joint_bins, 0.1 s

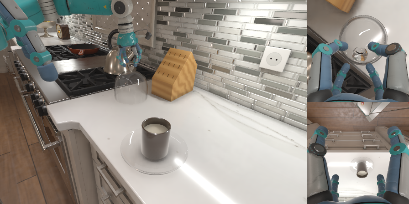R joints 125 27 -74 80 125 -97 -7, 352 38 1226, 0 0 -100, 0 100 0, 126, tips 0 -73 123, 72 0 123, 0 72 123, -72 0 123. L joints 79 106 -77 91 -80 84 -45, 396 618 1082, 12 12 -99, 68 -74 0, 52, tips 0 33 123, 33 0 123, 0 -32 123, -33 0 123. Torso joints 458. Camera 545 -127 1287, -5 88 -46, 100 8 5

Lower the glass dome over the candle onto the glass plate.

128 128 128 128 128 128 128 255 128 128 128 128 128 128 128 128 128 128 128 128 125 128 127 130 128 123 129 79 128 125 128 126 128 128 128 130 128 130 128 128 128
